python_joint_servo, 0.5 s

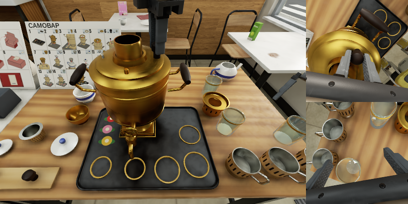R joints 74 75 -69 76 -68 108 -114, 380 -433 142, -24 44 -87, 87 49 1, 110. L joints 125 8 -102 76 -55 93 -4, 432 -10 309, 1 0 -100, -93 -36 -1, 26. Torso joints 347. Base. Head 0 46. Camera 120 0 441, 69 0 -72, 0 -100 0
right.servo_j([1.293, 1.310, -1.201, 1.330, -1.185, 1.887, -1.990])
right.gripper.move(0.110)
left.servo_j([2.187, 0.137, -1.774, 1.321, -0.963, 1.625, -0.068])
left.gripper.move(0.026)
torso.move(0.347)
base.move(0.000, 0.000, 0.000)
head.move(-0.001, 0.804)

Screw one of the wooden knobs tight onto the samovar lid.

right.servo_j([1.294, 1.310, -1.200, 1.330, -1.184, 1.889, -1.989])
left.servo_j([2.078, 0.157, -1.611, 1.330, -1.103, 1.713, -1.190])
left.gripper.move(0.019)
